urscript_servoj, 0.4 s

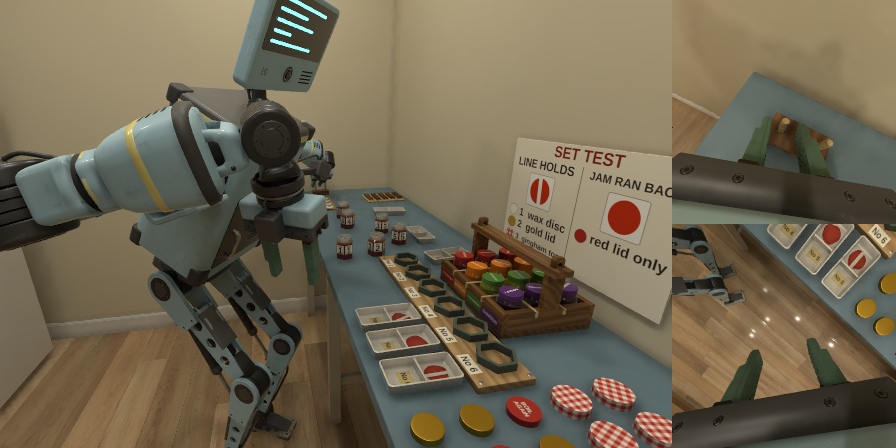R joints 139 83 -94 114 -72 97 130, 406 -407 225, 2 19 -98, 99 -10 0, 55. L joints 113 128 -114 76 51 -65 103, -89 878 58, -51 49 -70, 70 71 -1, 30. Torso joints 377. Base. Camera 624 -836 460, -31 89 -32, 94 33 -1
servoj([2.4319, 1.4546, -1.6328, 1.9955, -1.2588, 1.6929, 2.2619]) # right
rq_move(127) # right
servoj([1.9706, 2.2418, -1.9827, 1.3336, 0.8895, -1.1345, 1.7972]) # left
rq_move(186) # left
set_torso([0.377])
set_base([0.000, 0.000, 0.0000])

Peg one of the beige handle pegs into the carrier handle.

servoj([1.9711, 2.2418, -1.9811, 1.3314, 0.8945, -1.1339, 1.7918]) # left
rq_move(254) # left
set_base([0.000, 0.000, -0.0001])
